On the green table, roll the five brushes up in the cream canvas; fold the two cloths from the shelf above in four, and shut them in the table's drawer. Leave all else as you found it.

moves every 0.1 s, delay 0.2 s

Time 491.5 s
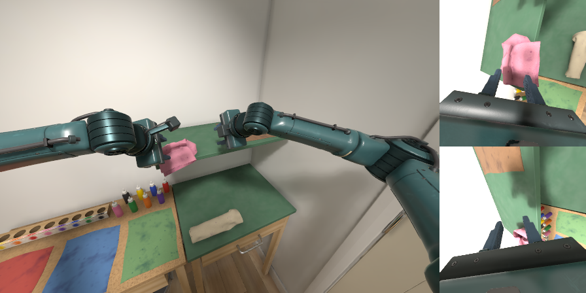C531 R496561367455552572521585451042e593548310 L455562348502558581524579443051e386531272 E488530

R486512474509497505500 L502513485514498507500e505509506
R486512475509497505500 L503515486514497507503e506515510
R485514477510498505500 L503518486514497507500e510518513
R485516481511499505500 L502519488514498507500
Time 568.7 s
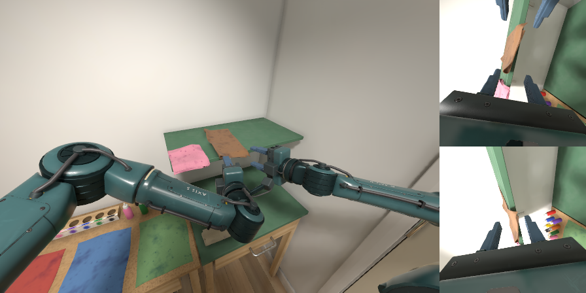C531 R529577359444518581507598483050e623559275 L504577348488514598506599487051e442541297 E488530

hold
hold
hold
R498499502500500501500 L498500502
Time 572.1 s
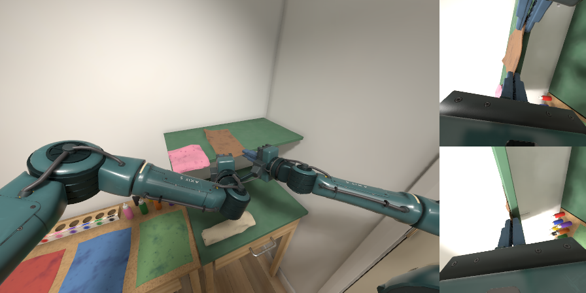C531 R522576367444514582505599487004e617565283 L500576360488513598505599488003e438540297 E488530

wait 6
R500498500 L501498499499500500500
R500495500 L501495499499500499500
R500490499499500499500 L500490499498500499500
R500487499 L500487498498499499500
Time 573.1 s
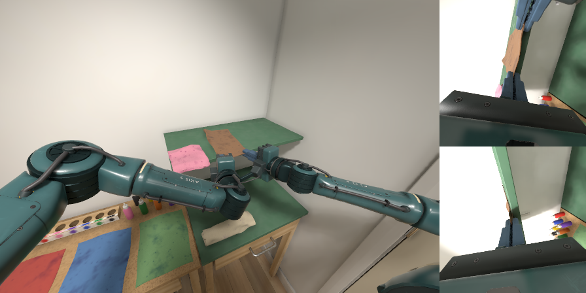C531 R522575367444514582505599486003e618565283 L500576359488513598505599487003e438540297 E488530

R501484499498499499500 L501484498498499499500
R501484499498499499500 L501484498498499499500
R501483499498499499500 L501483499498500499500e499487498
R500484499498499499500 L501483498497500499500
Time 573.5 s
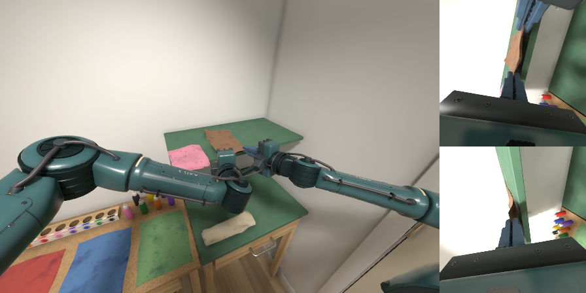C531 R523569366444516581506599484003e619560283 L500570359487516598506599485003e437536297 E488530

R501482499498499499500 L501482498497500499500
R501480498498500499500 L501481497497499499500
R501477498497500499500e501484502 L501477497497499499500
R501474498496500499500 L502474496496499499500
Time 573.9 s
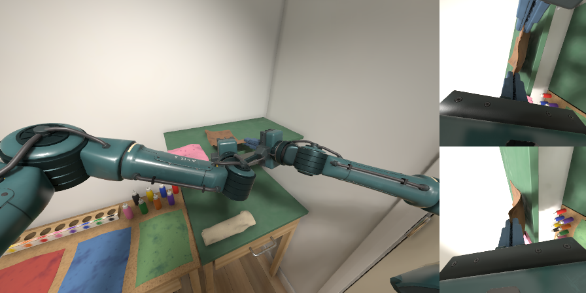C531 R523561366443520580508598482003e619555284 L501562358487520597508598481003e436531296 E488530

R502472497496499498500 L502472496496500498500
R501471496496499498500 L502471496496500498500
R501470497496500498500 L501470496496499498500
R501470497495500499500 L501470496495499498500e501482495
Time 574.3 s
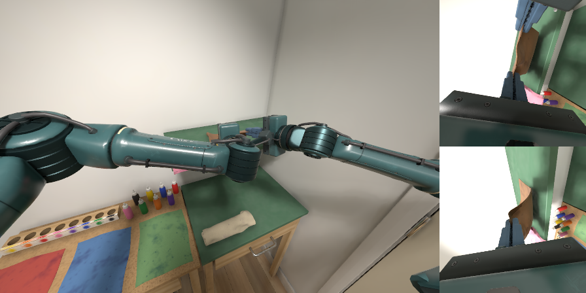C531 R523552365443524579510597477003e619549285 L501552356487525596510597476003e435526295 E488530

R501471497495499499500 L501471496495500499500
R502472497496499499500 L502472496496500499500
R501474497496500498500 L501474497496499498500
R501476498496500498500 L501475497496499498500
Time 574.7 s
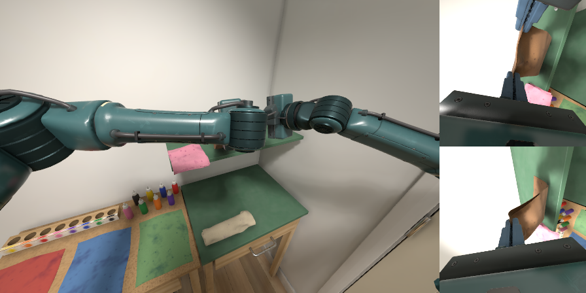C531 R524539364443531576512595471003e618545287 L502539355487532594512595470003e435520293 E488530

R500477498496499499500 L501477498496500499500
R501477498496499499500 L501477498496500499500
R501477498496500499500 L501478498496500499500
R501478498496500499500 L501478498497500498500
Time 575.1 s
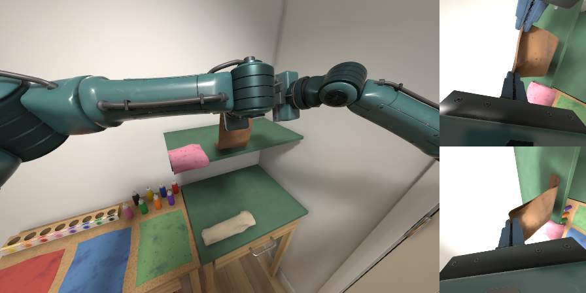C531 R524528362443537574514593465003e615540290 L502528354487538592514592464003e437514291 E488530

R500478498496500498500 L501478498496499498500
R500478499496500498500 L501478498496499499500
R501479499496500499500 L501479498496500499500
R501481498497499499500e493486504 L501481498497500499500
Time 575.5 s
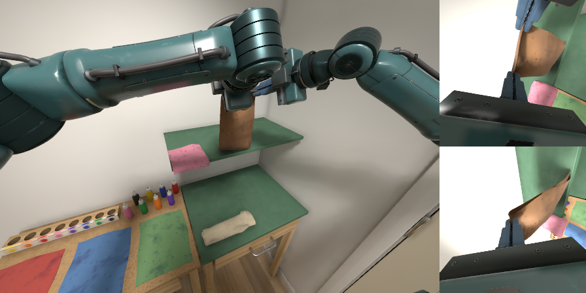C531 R525519362444542572516590460003e612536293 L503519353487543589517590459003e438511289 E488530

R500485499498499499500 L501485499498500499500e505490495
R500490499498500499500 L501490499499500499500
R501495500 L500495500499500499500
hold
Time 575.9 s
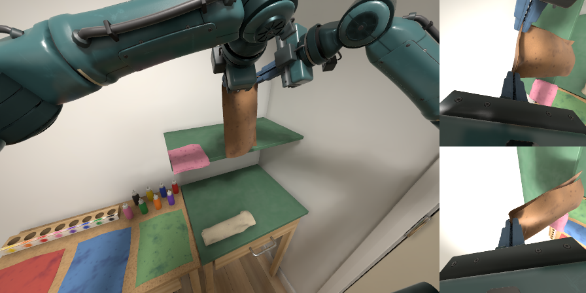C531 R525511361444546569519588456003e609530296 L503511352487547587518588455003e441506287 E488530

hold
hold
hold
hold
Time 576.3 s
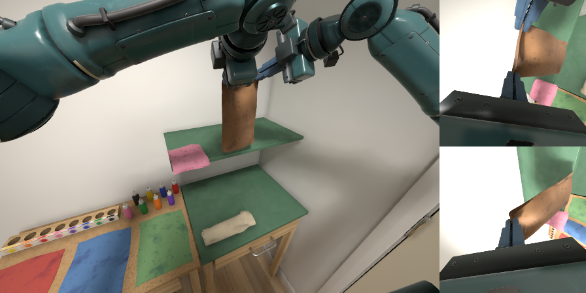C531 R525510361444547569518588455003e609530296 L503510352488548587519587455003e441506287 E488530

hold
hold
hold
hold
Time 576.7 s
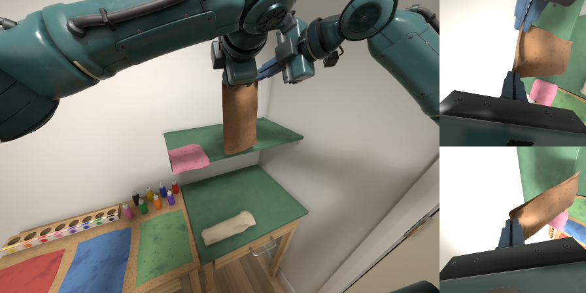C531 R525510361444547569518588455003e609530296 L503510352488548587519587455003e441506287 E488530

hold
hold
hold
hold
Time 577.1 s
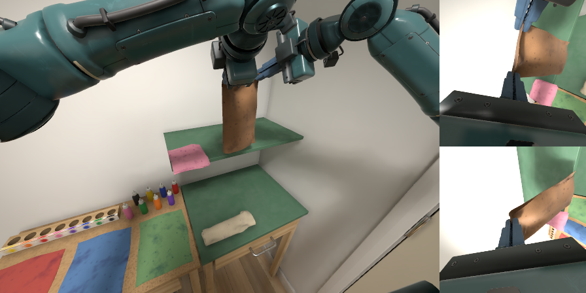C531 R525510361444547569518588455003e609530296 L503510352488548587519587455003e441506287 E488530

hold
hold
hold
hold
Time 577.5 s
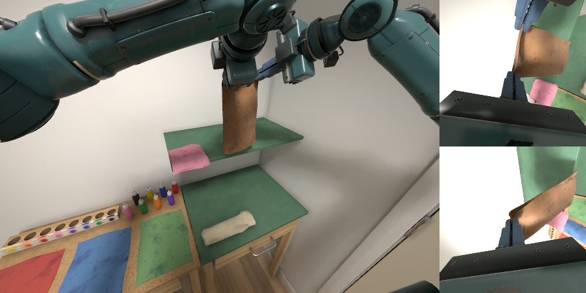C531 R525510361444547569518588455003e609530296 L503510352488548587519587455003e441506287 E488530

R500502499 L501501499
R500503498 L501503497
R501505496499500500500 L502505496
R502507495 L501507495499499500500
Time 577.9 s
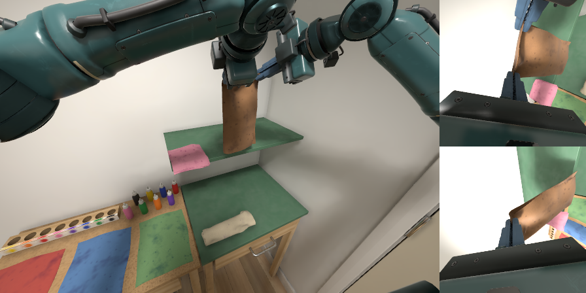C531 R525510361444547569519588455003e609531296 L503510352488548587519587455003e441506287 E488530

R503509494499500500500 L502508494
R503509493499500500500 L503509493499500500500
R502510493 L502510494
R502512495499500500500 L501512495499500500500
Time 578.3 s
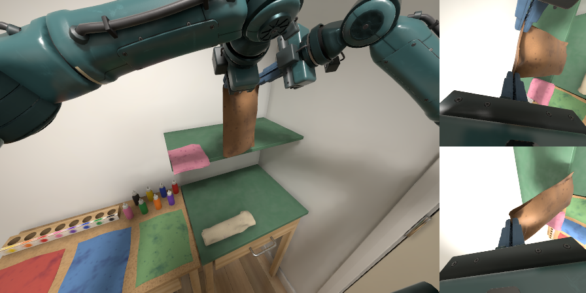C531 R526513359444547568518587455003e611532294 L504513350487548587519587454003e441507287 E488530

R501515498 L501515498
R500516500 L501517500
R499517503 L499517503
R497515506499500499500 L497515506
